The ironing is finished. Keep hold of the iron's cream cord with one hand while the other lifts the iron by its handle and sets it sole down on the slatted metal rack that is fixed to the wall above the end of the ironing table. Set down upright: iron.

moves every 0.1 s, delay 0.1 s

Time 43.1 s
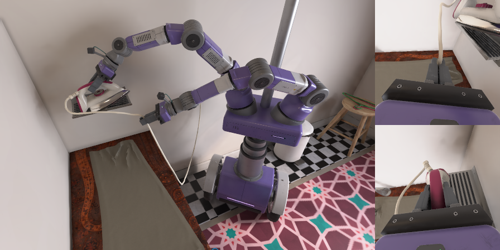C539 R390617461433567466456501590032e504567482 L446647441409539487486501599007e568593448

R484501527 L483503526
R489500519 L488502519
R494498509 L494500510
R498497504 L498499503
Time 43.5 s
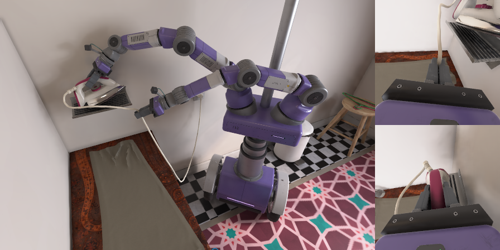C539 R382619473433567466456501590032e496574486 L439648453409539487486501599007e563601465

hold
hold
hold
hold
Le500500490
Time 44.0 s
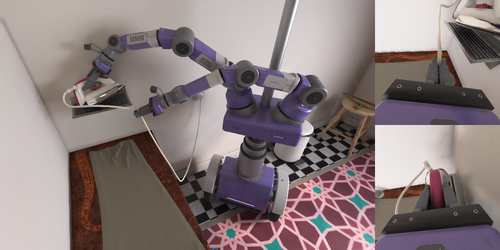C539 R382619474433567467456501590032e496575487 L438648454409538486486501599007e563602467

hold
Le501501485
R501498501 L500499501e501503482
Le501504483
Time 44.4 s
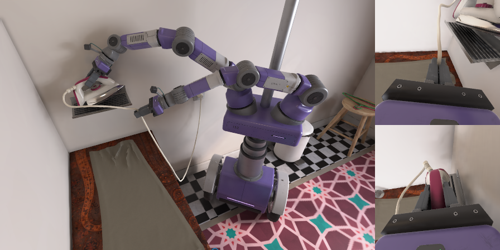C539 R382618474433567467456501590032e496574487 L438648454409538486486502599007e563602463

Le500505485
Le500506485
Le500507486
Le500509486
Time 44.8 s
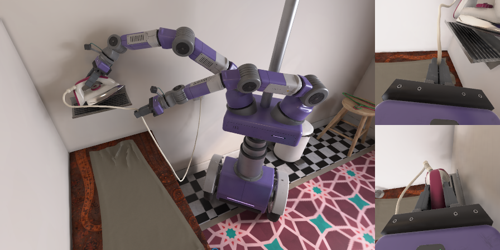C539 R382618474433567467456501590032e496574487 L438648454409539486485501599007e563603456

Le500510486
R499499500500502501500 L498498500
R497501499 L497497501
R497503499500502501500 L496498502
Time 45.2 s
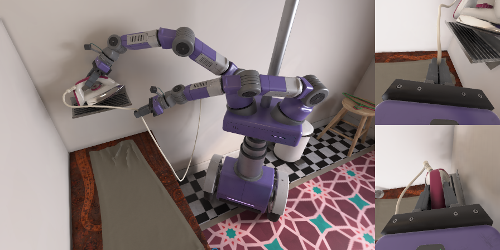C539 R382619474433566467457501590032e496575487 L438648454409539486485501599007e563607451

R497502500 L496498501
R497501500499502501500 L497497500
R497501500499502501500 L497497500
R497502500500502501500 L496498501
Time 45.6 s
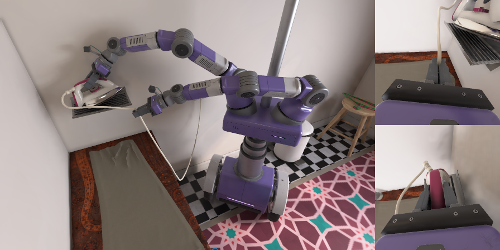C539 R380621474432565468458501591032e495576486 L436648454409539486486501599007e563609453

R497502499500502501500 L496498501
R499501500499501502500
R503500501498501504500
R505500502499501504500
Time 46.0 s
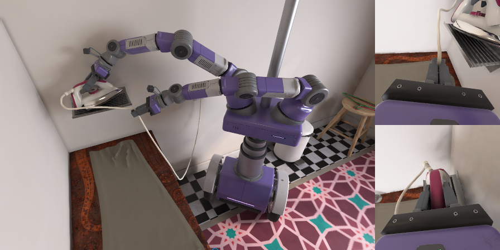C539 R379623474430564468459501591032e494577486 L435647454409539486486501599007e562611455

R505500502499501503500 L500499500500500501500
R505499502498501503500
R505499502498500504500
R505499503499500504500
